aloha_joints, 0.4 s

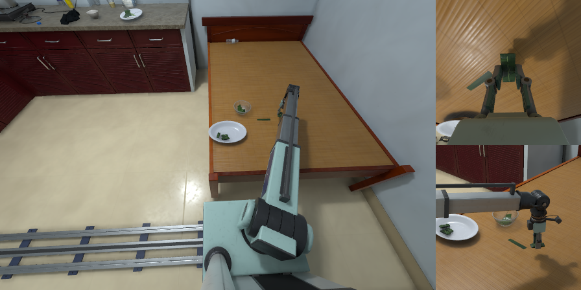R joints 25 80 190 259 0 -80 12, 860 -386 478, 0 0 -100, -61 -79 0, 26. Torso joints 369. Camera 24 167 1345, 54 -2 -84, -4 -100 0
[0.444, 1.401, 0.190, 0.259, -0.004, -1.400, 0.216, 0.27, 0.369]

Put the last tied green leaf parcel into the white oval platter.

[0.435, 1.403, 0.187, 0.256, 0.000, -1.404, 0.249, 0.27, 0.369]
